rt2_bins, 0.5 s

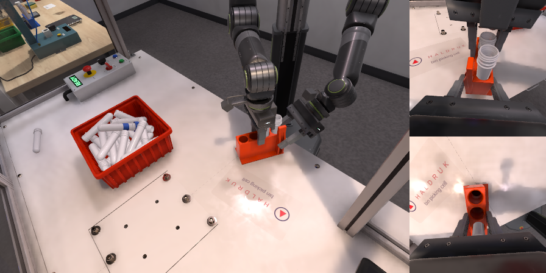R 609 -207 927, 1 0 -100, -95 -30 -1, 38. L 599 -145 904, 25 -78 -58, -95 -30 0, 54. Camera 1092 -258 1477, -65 -15 -74, -7 99 -14

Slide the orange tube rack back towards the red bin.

0 127 128 128 128 128 128 191 128 128 128 128 128 128 69
